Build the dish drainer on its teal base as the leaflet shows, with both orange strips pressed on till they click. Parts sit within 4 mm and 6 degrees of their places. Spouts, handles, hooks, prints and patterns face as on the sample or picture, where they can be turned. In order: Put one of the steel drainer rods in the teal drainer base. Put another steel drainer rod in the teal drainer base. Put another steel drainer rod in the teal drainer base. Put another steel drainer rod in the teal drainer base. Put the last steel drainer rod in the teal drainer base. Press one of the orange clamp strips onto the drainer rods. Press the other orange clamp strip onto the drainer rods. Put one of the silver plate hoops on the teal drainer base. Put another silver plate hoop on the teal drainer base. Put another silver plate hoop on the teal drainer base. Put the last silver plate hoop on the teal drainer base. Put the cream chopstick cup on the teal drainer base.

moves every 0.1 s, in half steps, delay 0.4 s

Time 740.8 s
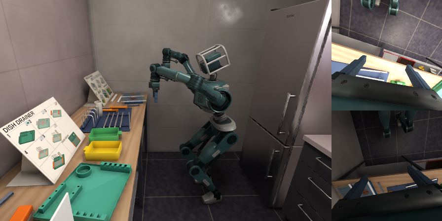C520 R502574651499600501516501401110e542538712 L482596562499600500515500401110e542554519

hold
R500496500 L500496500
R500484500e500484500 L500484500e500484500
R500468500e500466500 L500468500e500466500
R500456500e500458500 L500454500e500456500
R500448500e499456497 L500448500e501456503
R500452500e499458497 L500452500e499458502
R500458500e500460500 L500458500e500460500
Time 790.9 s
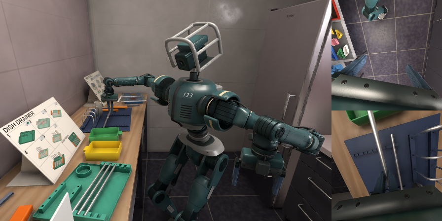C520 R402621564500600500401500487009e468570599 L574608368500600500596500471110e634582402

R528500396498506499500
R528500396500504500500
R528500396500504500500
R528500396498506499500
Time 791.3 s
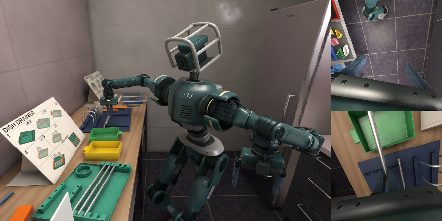C520 R408620538500600500400500491009e456569593 L574608368500600500596500471110e634583402

R528500396498506499500
R528500396500504500500e434492423
R528500396500504500500e439488414 Le498500499
R528500396500504500500
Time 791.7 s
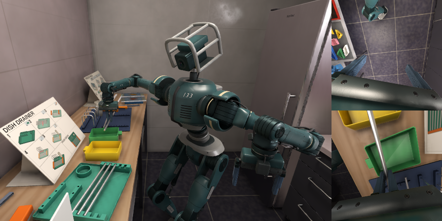C520 R413620517500600500400500494009e445568585 L574608368500600500596500471110e634583402

R525498397500506500500
R526498395498506499500
R528500396498504499500
R528500396499504502500
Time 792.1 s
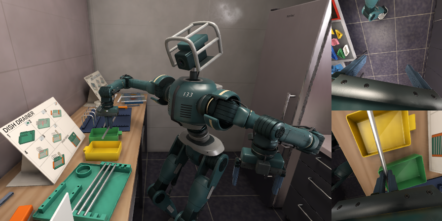C520 R420620491500600500400500498009e426567563 L574609368500600500596500471110e634583402

R525500397499504502500e484494394
R525498397498504499500e493494395
R528500396498504499500e501496397
R528500396499504502500
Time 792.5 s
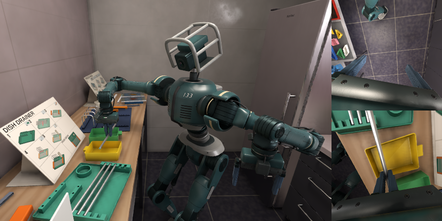C520 R426620468500600500400500502009e418566539 L574608368500600500596500471110e634583402

R526500395499506502500
R525504397
R527508398499504502500
R527512398499504502500
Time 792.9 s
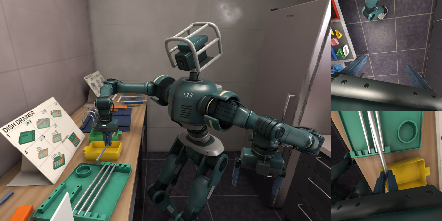C520 R431620447501600500400501505009e418566521 L574609368500600500596500471110e634583402

R524520398499504502500
R522528404497504501500
R518538421497504501500
R513544444
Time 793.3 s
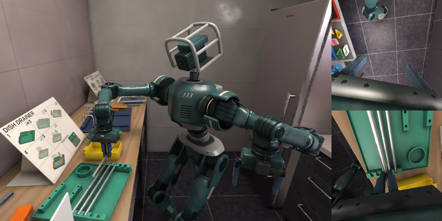C520 R437621421500600500400500509009e425566492 L574608368500600500596500471110e634583402

R505540470
R499530490500500500500
R498520499
R500512500
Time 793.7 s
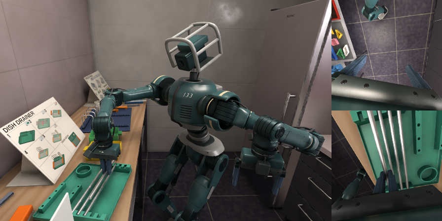C520 R442627403500600500401500512009e434570478 L574609368500600500596500471110e634583402

R500508500
hold
hold
R499500502
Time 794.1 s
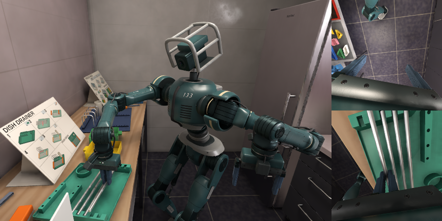C520 R443634399500600500401500513009e438574474 L574608368500600500596500471110e634583402

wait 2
R503510502
R505520503
R503520502
R500516500
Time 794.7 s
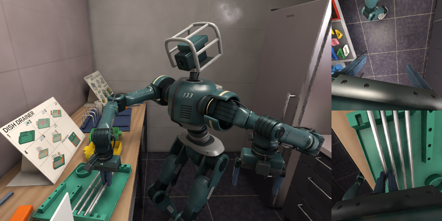C520 R443635399500600500401500513009e438574474 L574609368500600500596500471110e634583402

R500516500
R500514500
R500508500
hold
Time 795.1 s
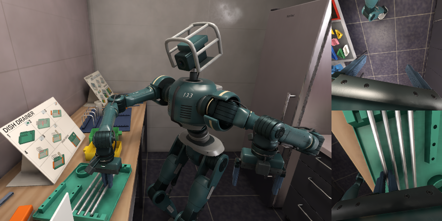C520 R443639400500600500401500513009e438576474 L574609368500600500596500471110e634583402

hold
R500504500500500500510
R500504500500500500506
hold
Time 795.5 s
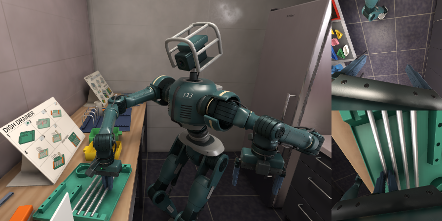C520 R443641400500600500401500513009e438577474 L574608368500600500596500471110e634583402

hold
hold
hold
R500476500
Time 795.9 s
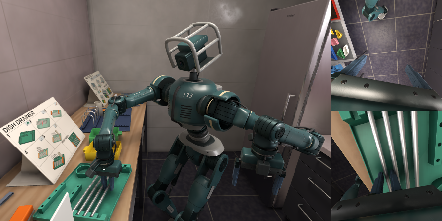C520 R443641400500600500401500513015e438577474 L574609368500600500596500471110e634583402

R499454502
R496452509
R495460523500500500513
R483466551500498500500
R474472579500496500500
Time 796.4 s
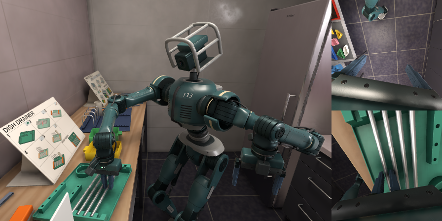C520 R443636400500600500401500513015e438575474 L574609368500600500596500471110e634583402

R471480596
R470488600501496498500
R467492601501494498500
R467494601
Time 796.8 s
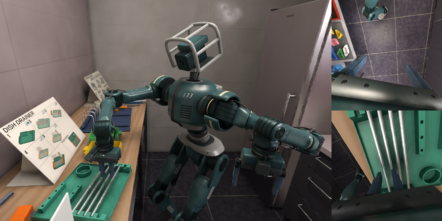C520 R440628411499600500401499511028e429570485 L574609368500600500596500471110e634583402

R469496602503496499500
R469498602503494499500e482490603
R469498602
R467498601500496500500
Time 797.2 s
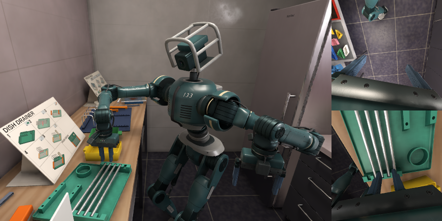C520 R433626433499600499400499508028e420569507 L574609368500600500596500471110e634583402

R467500601500496500500
R467500601501496498500
R467498601503496499500
R468498599502496501500
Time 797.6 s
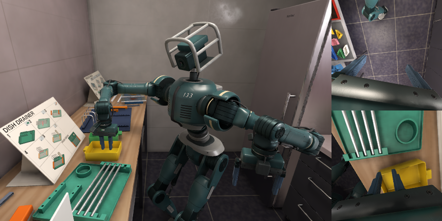C520 R426626456499600499400499504028e417567530 L574609368500600500596500471110e634583402

R468498599500496500500
R467500601500496500500
R467500601500494500500
R468498599
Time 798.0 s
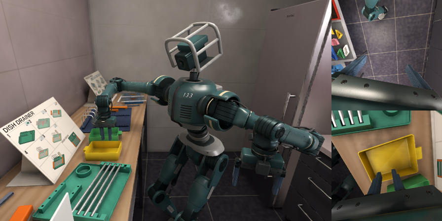C520 R420625475499600500400499502028e420568548 L574609368500600500596500471110e634583402

R468498599502496501500
R467500601502496501500
R466498602501496498500
R467498601500496500500
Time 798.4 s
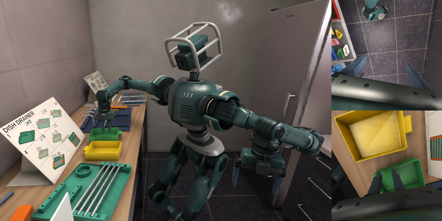C520 R412625501500600499400499498028e433569573 L574609368500600500596500471110e634583402

R467498601502496501500
R467500601502496501500e548506536 Le498500499
R467500601502494501500
R467498601
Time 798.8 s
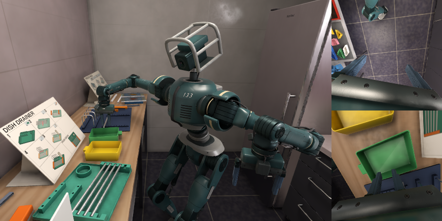C520 R405625523500600499400500495028e446568587 L574609368500600500596500471110e634583402

R467498601500496500500
R467498601500496500500
R468498599502496501500e521504509
R469498594502494501500e513506506
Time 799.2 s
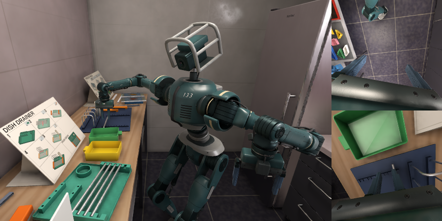C520 R399625543499600500400499491028e454569593 L574608368500600500596500471110e634583402

R472500582e505502503
R479500565502498501500e500500500
R487502542502498501500
R493504522
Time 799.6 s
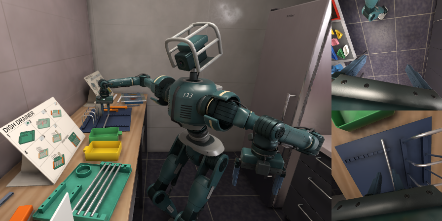C520 R392624565500600499401500488028e461569596 L574609368500600500596500471110e634583402

R496506509
R499508502
R500508500
hold
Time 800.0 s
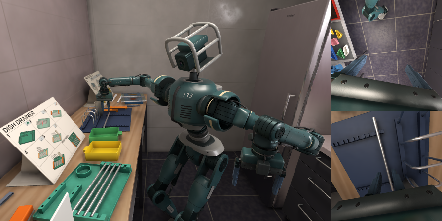C520 R388625578500600499401500486028e462570596 L574608368500600500596500471110e634583402

hold
hold
R504522493
R506544487
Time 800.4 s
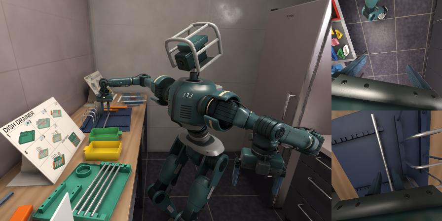C520 R388626578499600500401499486028e462570596 L574609368500600500596500471110e634583402

R505554484501500498500
R507554483
R505548489
R502538494
R501528498
